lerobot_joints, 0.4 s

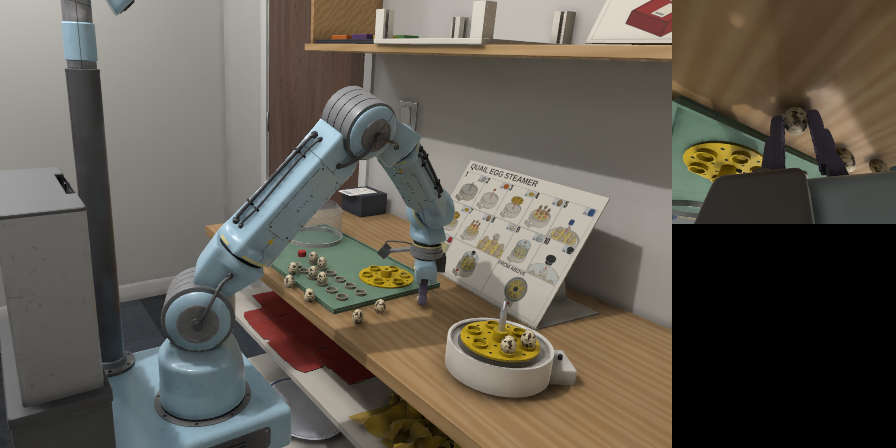R joints 23 35 31 104 -38 55 45, 559 -6 23, 0 0 -100, -64 -77 0, 24. Torso joints 439. Base. Camera -207 -810 514, 53 80 -30, 84 -54 4
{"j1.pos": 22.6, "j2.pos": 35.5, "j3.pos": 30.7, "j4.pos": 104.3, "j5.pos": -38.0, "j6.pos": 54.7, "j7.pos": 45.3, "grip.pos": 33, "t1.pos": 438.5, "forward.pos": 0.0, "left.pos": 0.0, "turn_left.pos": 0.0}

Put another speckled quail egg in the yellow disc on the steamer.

{"j1.pos": 22.8, "j2.pos": 34.9, "j3.pos": 30.9, "j4.pos": 104.3, "j5.pos": -37.8, "j6.pos": 55.3, "j7.pos": 44.7, "grip.pos": 30, "t1.pos": 438.6, "forward.pos": 0.0, "left.pos": 0.0, "turn_left.pos": 0.0}
